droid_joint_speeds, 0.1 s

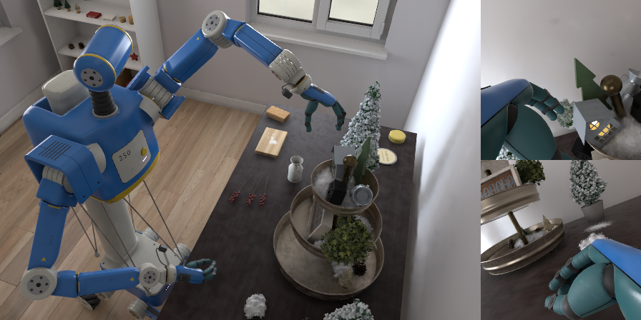R joints 6 51 -45 110 -6 -6 118, 477 -85 58, 14 90 -42, 99 -13 4, 8, tips 15 35 125, 21 58 126, 4 58 125. L joints 135 64 -122 80 99 -56 70, 701 249 534, 23 -16 -96, -88 -46 -13, 72, tips 15 -3 124, 21 -90 126, 4 -90 125. Torso joints 617. Base. Camera 947 -715 1349, -34 62 -71, 87 49 0

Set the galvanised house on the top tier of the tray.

[0.01, -0.01, -0.01, -0.03, 0.00, 0.02, 0.00, 0.92, 0.000, 0.000, 0.000, 0.000, 0.000, 0.000, 0.000, 0.000, 0.000, 0.17, 0.14, -0.06, 0.26, -0.05, -0.06, 0.12, 0.25, 0.000, 0.000, 0.000, 0.000, 0.000, 0.000, 0.000, 0.000, 0.000, 0.005, 0.000, 0.000, 0.00]
